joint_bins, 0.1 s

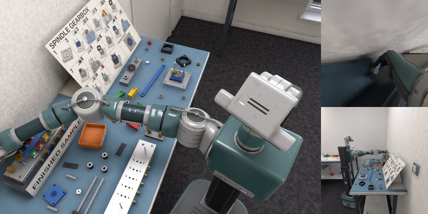R joints 101 70 -117 46 -112 95 -88, 401 -713 15, -18 11 -98, -49 -87 -1, 5, tips 16 32 123, 16 62 124, 7 44 71, -10 40 63, -21 39 56. Torso joints 600. Base. Camera 481 7 915, -50 -36 -79, -59 81 0

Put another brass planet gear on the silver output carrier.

128 128 128 128 128 128 128 29 128 125 129 128 131 129 127 128 130 128 128 129 128 128 130 128 128 128 128
